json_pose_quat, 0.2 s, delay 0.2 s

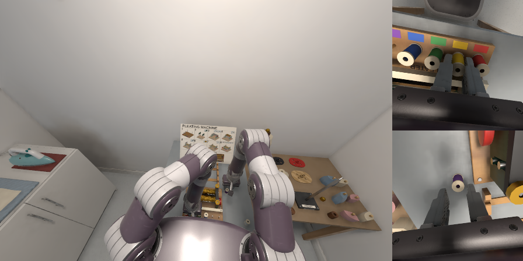R 396 -163 72, 1 0 -100, 0 100 0, 32. L 235 48 55, -1 0 -100, 0 100 0, 21. Base. Camera 25 7 919, 72 7 -69, 10 -100 0
{"right": {"position": [0.396, -0.163, 0.072], "rotation": [0.003, 0.001, 1.000, 0.000], "gripper": 0.032}, "left": {"position": [0.235, 0.048, 0.055], "rotation": [0.003, -0.002, -1.000, 0.000], "gripper": 0.021}, "base": [0.000, 0.000, 0.000]}

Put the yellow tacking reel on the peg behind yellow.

{"left": {"position": [0.234, 0.048, 0.046], "gripper": 0.010}}
